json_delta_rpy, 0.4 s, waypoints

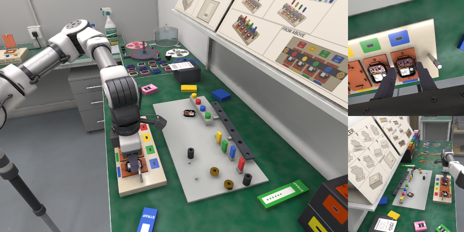R 604 -144 51, -1 0 -100, -1 -100 0, 42. Base. Camera 601 -566 506, 23 77 -59, 95 -30 -2

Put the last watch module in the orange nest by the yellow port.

{"arm": {"position": {"x": 23.6, "y": 20.2, "z": 24.1}, "rotation": {"roll": 0.0, "pitch": -0.1, "yaw": 0.0}}, "base": {"forward": -0.7, "left": 0.1, "turn_left": 0.0}}
